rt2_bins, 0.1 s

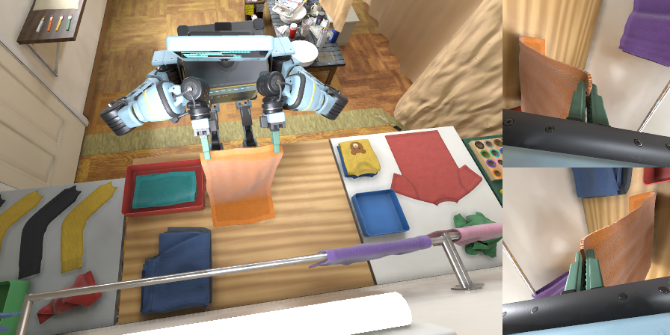R 554 -116 1150, 77 1 -64, -64 0 -77, 3. L 559 114 1140, 76 0 -65, 65 0 76, 5. Base. Camera 941 -54 1835, -42 9 -90, 17 98 2

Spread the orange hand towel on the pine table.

0 121 128 120 128 137 128 255 120 128 120 129 135 128 242 128 128 128
